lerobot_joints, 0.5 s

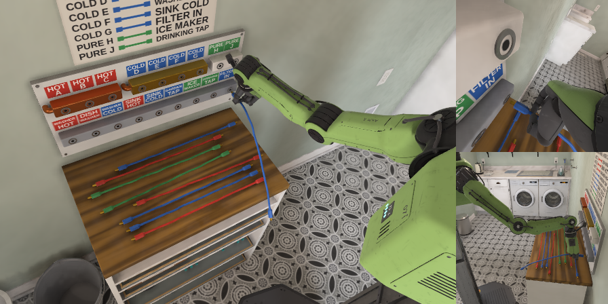R joints 36 27 55 -91 109, 568 -471 1018, 32 16 -94, -48 -82 -30, 0, tips 16 40 106, 19 56 108, 7 45 63, -11 43 55. Torso joints 920. Base. Camera 326 383 1904, 16 -58 -80, -89 -43 13
{"j1.pos": 36.1, "j2.pos": 26.9, "j3.pos": 55.3, "j4.pos": -90.5, "j5.pos": 109.4, "grip.pos": 0, "thumb_x.pos": 16.0, "thumb_y.pos": 40.5, "thumb_z.pos": 105.5, "index_x.pos": 18.6, "index_y.pos": 56.0, "index_z.pos": 107.8, "middle_x.pos": 6.5, "middle_y.pos": 45.2, "middle_z.pos": 62.6, "ring_x.pos": -10.7, "ring_y.pos": 43.0, "ring_z.pos": 55.4, "t1.pos": 919.7, "forward.pos": 0.0, "left.pos": 0.0, "turn_left.pos": 0.0}

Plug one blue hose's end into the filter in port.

{"j1.pos": 37.2, "j2.pos": 27.0, "j3.pos": 53.4, "j4.pos": -89.2, "j5.pos": 109.2, "grip.pos": 0, "thumb_x.pos": 21.7, "thumb_y.pos": 62.9, "thumb_z.pos": 88.4, "index_x.pos": 23.9, "index_y.pos": 34.0, "index_z.pos": 90.6, "middle_x.pos": 6.5, "middle_y.pos": 44.7, "middle_z.pos": 63.0, "ring_x.pos": -10.2, "ring_y.pos": 42.3, "ring_z.pos": 55.9, "t1.pos": 919.7, "forward.pos": 0.0, "left.pos": 0.0, "turn_left.pos": 0.0}
